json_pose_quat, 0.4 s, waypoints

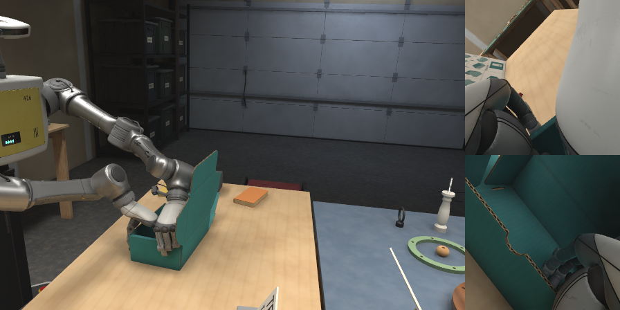R 658 -107 22, -1 -13 -99, 97 25 -4, 65, tips 12 10 134, 25 91 136, 6 92 135, -12 92 131. L 762 -163 50, 15 -13 -98, -8 99 -14, 2, tips 17 -33 120, 20 -54 121, 7 -49 66, -11 -47 60. Base. Camera 1142 -935 601, -25 92 -29, 96 27 4
{"right": {"position": [0.658, -0.107, 0.022], "rotation": [0.035, 0.612, 0.788, -0.054], "gripper": 0.065, "thumb": [0.012, 0.010, 0.134], "index": [0.025, 0.091, 0.136], "middle": [0.006, 0.092, 0.135], "ring": [-0.012, 0.092, 0.131]}, "left": {"position": [0.762, -0.163, 0.050], "rotation": [0.075, -0.044, 0.994, -0.068], "gripper": 0.002, "thumb": [0.017, -0.033, 0.120], "index": [0.020, -0.054, 0.121], "middle": [0.007, -0.049, 0.066], "ring": [-0.011, -0.047, 0.060]}, "base": [0.000, 0.000, 0.000]}

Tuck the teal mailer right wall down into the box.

{"right": {"position": [0.659, -0.108, 0.019], "rotation": [0.033, 0.611, 0.789, -0.057], "gripper": 0.064, "index": [0.024, 0.091, 0.136], "middle": [0.006, 0.091, 0.135]}, "left": {"position": [0.761, -0.160, 0.031], "rotation": [0.071, -0.043, 0.994, -0.070], "gripper": 0.000, "thumb": [0.019, -0.061, 0.110], "index": [0.026, -0.031, 0.103], "middle": [0.007, -0.048, 0.068]}}
